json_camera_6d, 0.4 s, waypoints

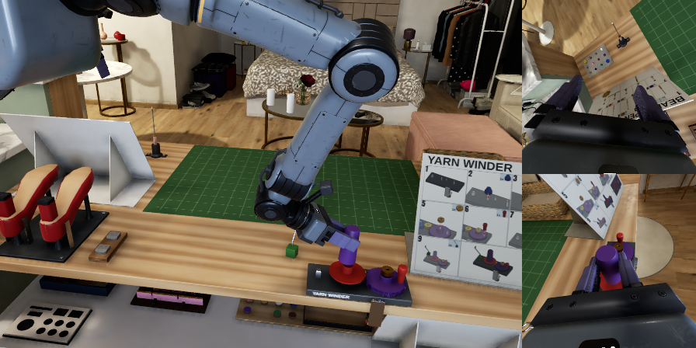R 198 145 936, 84 43 32, 13 42 -90, 35. L -502 -339 1274, -2 50 86, 61 69 -39, 94. Base. Camera 661, 2 -90 -43
{"right": {"position": [0.198, 0.145, 0.936], "rotation": [0.523, -0.797, -0.301, 0.128, 0.423, -0.897], "gripper": 0.035}, "left": {"position": [-0.502, -0.339, 1.274], "rotation": [0.794, -0.516, 0.320, 0.607, 0.694, -0.388], "gripper": 0.094}, "base": [0.000, 0.000, 0.000]}

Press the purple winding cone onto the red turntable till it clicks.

{"right": {"position": [0.201, 0.148, 0.936], "rotation": [0.482, -0.815, -0.321, 0.119, 0.424, -0.898], "gripper": 0.025}, "left": {"position": [-0.502, -0.339, 1.274], "rotation": [0.795, -0.516, 0.320, 0.607, 0.694, -0.388], "gripper": 0.094}, "base": [0.000, 0.000, 0.000]}
